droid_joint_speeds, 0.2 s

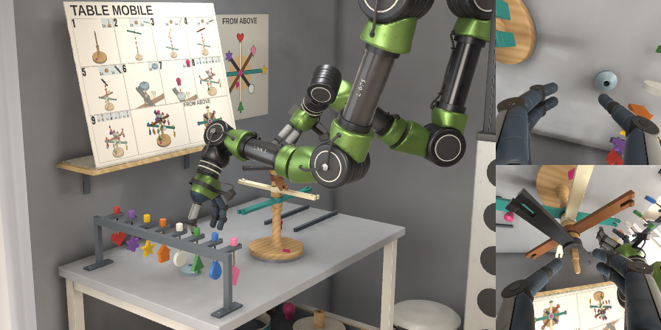R joints -46 5 118 -46 -105 -68, 482 54 1037, 50 30 -81, -34 93 14, 48, tips 0 -33 146, 12 29 146, -12 34 146. L joints -2 12 86 -32 -94 -88, 566 243 863, 10 -14 -99, -1 99 -14, 60, tips 0 39 146, 12 -38 147, -12 -38 147. Torso joints 697. Base. Camera -534 1478 1405, 60 -77 -22, -79 -62 0

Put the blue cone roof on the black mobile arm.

[0.27, 0.02, 0.43, 0.05, -0.12, -0.51, 0.63, 0.000, 0.000, 0.000, 0.000, 0.000, 0.000, 0.000, -0.005, 0.000, 0.14, 0.26, -0.80, -0.36, 0.31, -0.04, 0.53, 0.000, 0.000, 0.000, 0.000, 0.000, 0.000, 0.000, 0.000, 0.000, 0.000, 0.000, 0.000, 0.00]
